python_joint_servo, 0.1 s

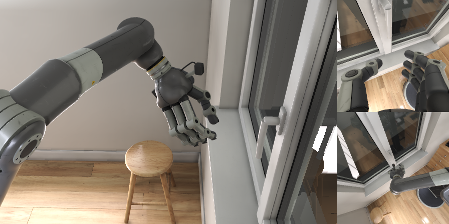R joints 84 27 59 84 -98 101 155, 394 -536 1416, -27 -63 -73, -91 41 -1, 56, tips 0 -40 176, 30 39 178, 0 39 178, -30 38 178. Torso joints 919. Camera -310 -460 2012, 79 2 -62, 3 -100 0
arm.servo_j([1.460, 0.475, 1.035, 1.475, -1.713, 1.760, 2.707])
arm.gripper.move(0.056)
arm.move_thumb(0.000, -0.040, 0.176)
arm.move_index(0.030, 0.039, 0.178)
arm.move_middle(0.000, 0.039, 0.178)
arm.move_ring(-0.030, 0.038, 0.178)
torso.move(0.919)

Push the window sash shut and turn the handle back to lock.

arm.servo_j([1.457, 0.476, 1.036, 1.473, -1.713, 1.768, 2.703])
arm.move_index(0.030, 0.038, 0.178)
arm.move_middle(0.000, 0.039, 0.179)
torso.move(0.920)
